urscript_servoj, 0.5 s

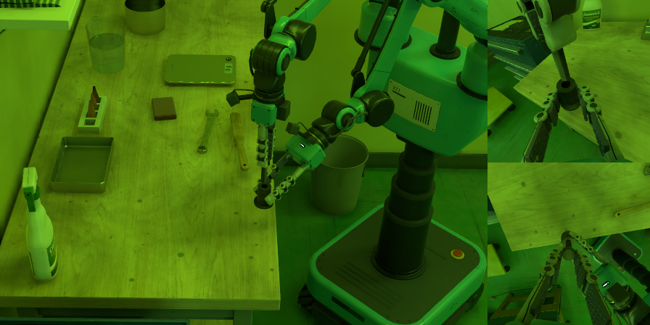R joints -15 64 94 0 90 -97, 754 18 203, 0 0 -100, -92 -38 0, 22. L joints -15 56 159 -14 31 17, 746 21 92, 86 -10 -50, -11 -99 0, 30. Torso joints 282. Camera 1819 967 1275, -57 -55 -61, -70 71 2
servoj([-0.2667, 1.1181, 1.6370, -0.0045, 1.5638, -1.6970]) # right
rq_move(207) # right
servoj([-0.2614, 0.9733, 2.7745, -0.2461, 0.5385, 0.2891]) # left
rq_move(189) # left
set_torso([0.282])

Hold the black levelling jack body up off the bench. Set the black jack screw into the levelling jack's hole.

servoj([-0.2727, 1.1237, 1.6469, -0.0071, 1.5711, -1.6931]) # right
rq_move(253) # right
servoj([-0.2632, 0.9696, 2.7763, -0.2485, 0.5387, 0.2919]) # left
rq_move(210) # left
